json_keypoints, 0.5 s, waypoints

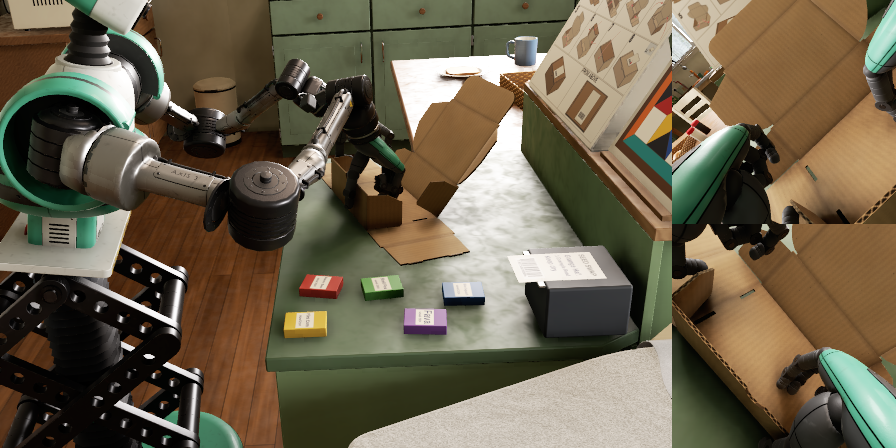R 519 -10 25, -28 -12 -95, 86 40 -31, 54, tips 16 8 124, 23 77 124, 6 79 124, -10 41 65, -21 40 58. L 547 163 44, 18 -1 -98, -98 3 -18, 32, tips 15 -14 107, 16 -78 108, 6 -43 74, -10 -40 66, -21 -39 59. Base. Camera 336 -1266 567, 9 90 -42, 99 -12 -5
{"right": {"points": [553.3, 4.3, 139.0, 487.2, -24.6, 36.2, 551.0, 5.3, 13.4], "thumb": [15.7, 8.5, 124.2], "index": [23.1, 76.5, 124.2], "middle": [6.0, 78.5, 124.0], "ring": [-9.7, 40.6, 65.0], "little": [-21.0, 39.7, 58.1]}, "left": {"points": [525.5, 163.9, 162.5, 521.5, 163.5, 39.8, 572.4, 161.9, 49.1], "thumb": [14.8, -13.9, 107.4], "index": [15.9, -77.9, 107.6], "middle": [6.1, -43.3, 74.1], "ring": [-9.8, -40.1, 65.9], "little": [-21.5, -39.1, 59.5]}, "base": [0.0, 0.0, 0.000]}

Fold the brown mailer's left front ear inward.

{"right": {"points": [554.5, 3.4, 125.8, 484.6, -27.6, 26.0, 548.7, 2.4, 0.1], "thumb": [15.5, 10.5, 124.3], "index": [23.2, 79.2, 125.2], "middle": [6.1, 81.2, 124.9], "ring": [-9.7, 40.6, 65.2], "little": [-20.7, 39.7, 58.1]}, "left": {"points": [550.2, 112.6, 162.9, 547.1, 112.1, 40.3, 596.8, 110.5, 49.5], "thumb": [16.2, -12.9, 105.5], "index": [15.5, -77.9, 107.6], "middle": [6.1, -43.3, 74.3], "ring": [-10.0, -39.9, 65.2], "little": [-21.2, -39.3, 59.7]}}
